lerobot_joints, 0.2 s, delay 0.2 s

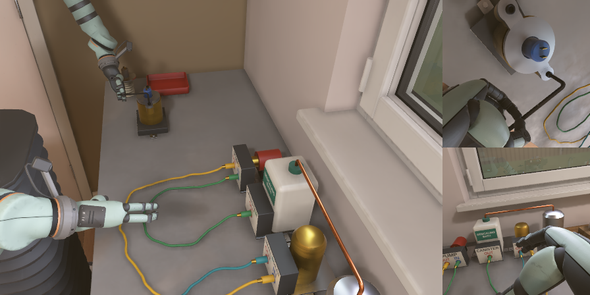R joints -13 41 0 137 48 -57 89, 383 -240 245, 36 70 -62, 89 -45 2, 81, tips 13 -10 103, 18 89 104, 3 90 105. L joints 74 81 -130 97 -151 -44 40, 360 308 150, 17 -98 -5, -4 -6 100, 0, tips 15 -31 90, 16 -43 92, 6 -38 52. Torso joints 312. Base. Camera 449 -720 751, 16 76 -63, 98 -20 1
{"right_j1.pos": -13.3, "right_j2.pos": 40.9, "right_j3.pos": -0.4, "right_j4.pos": 137.5, "right_j5.pos": 48.3, "right_j6.pos": -57.5, "right_j7.pos": 89.5, "right_grip.pos": 100, "right_thumb_x.pos": 12.6, "right_thumb_y.pos": -10.3, "right_thumb_z.pos": 103.3, "right_index_x.pos": 17.8, "right_index_y.pos": 89.0, "right_index_z.pos": 104.3, "right_middle_x.pos": 3.4, "right_middle_y.pos": 89.6, "right_middle_z.pos": 105.3, "left_j1.pos": 73.9, "left_j2.pos": 81.1, "left_j3.pos": -129.7, "left_j4.pos": 97.1, "left_j5.pos": -150.8, "left_j6.pos": -44.2, "left_j7.pos": 39.8, "left_grip.pos": 0, "left_thumb_x.pos": 15.0, "left_thumb_y.pos": -31.4, "left_thumb_z.pos": 90.5, "left_index_x.pos": 15.9, "left_index_y.pos": -43.1, "left_index_z.pos": 92.0, "left_middle_x.pos": 5.9, "left_middle_y.pos": -38.4, "left_middle_z.pos": 52.3, "t1.pos": 312.2, "forward.pos": 0.0, "left.pos": 0.0, "turn_left.pos": 0.0}

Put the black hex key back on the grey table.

{"right_j1.pos": -13.4, "right_j2.pos": 40.9, "right_j3.pos": -0.4, "right_j4.pos": 137.5, "right_j5.pos": 48.4, "right_j6.pos": -57.5, "right_j7.pos": 89.5, "right_grip.pos": 100, "right_thumb_x.pos": 12.6, "right_thumb_y.pos": -10.3, "right_thumb_z.pos": 103.3, "right_index_x.pos": 17.8, "right_index_y.pos": 89.0, "right_index_z.pos": 104.3, "right_middle_x.pos": 3.4, "right_middle_y.pos": 89.6, "right_middle_z.pos": 105.3, "left_j1.pos": 75.4, "left_j2.pos": 81.9, "left_j3.pos": -130.4, "left_j4.pos": 98.1, "left_j5.pos": -151.6, "left_j6.pos": -44.1, "left_j7.pos": 40.8, "left_grip.pos": 0, "left_thumb_x.pos": 15.9, "left_thumb_y.pos": -38.7, "left_thumb_z.pos": 86.7, "left_index_x.pos": 18.0, "left_index_y.pos": -34.9, "left_index_z.pos": 86.4, "left_middle_x.pos": 5.8, "left_middle_y.pos": -37.9, "left_middle_z.pos": 52.7, "t1.pos": 312.2, "forward.pos": 0.0, "left.pos": 0.2, "turn_left.pos": 0.0}
